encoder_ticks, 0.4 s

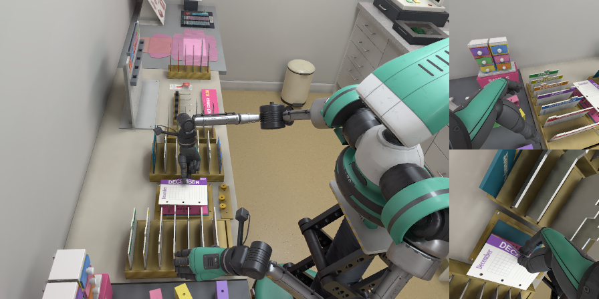R joints 52 40 -37 67 67 -97 114, 554 -277 46, 8 77 -64, -22 -61 -76, 0, tips 15 39 125, 25 50 126, 5 54 124, -10 43 55, -22 42 50. L joints 31 24 -14 107 44 -78 37, 547 114 171, 0 -56 -83, -100 0 -1, 96, tips 15 12 123, 21 -106 124, 4 -106 125, -13 -107 122, -28 -104 102. Torso joints 300. Base. Camera 640 632 1001, -18 -73 -65, -98 16 9
2634,2503,1623,2812,2816,947,3349,0,15,39,125,25,50,126,5,54,124,-10,43,55,-22,42,50,2399,2321,1892,3270,2549,1165,2472,96,15,12,123,21,-106,124,4,-106,125,-13,-107,122,-28,-104,102,300,0,0,2048

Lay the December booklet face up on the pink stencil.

2635,2507,1623,2808,2819,943,3328,0,20,59,117,23,45,123,5,46,120,-10,43,56,-21,42,50,2399,2321,1892,3270,2549,1166,2472,96,15,12,123,21,-106,124,4,-106,125,-13,-107,122,-28,-104,102,300,0,0,2048
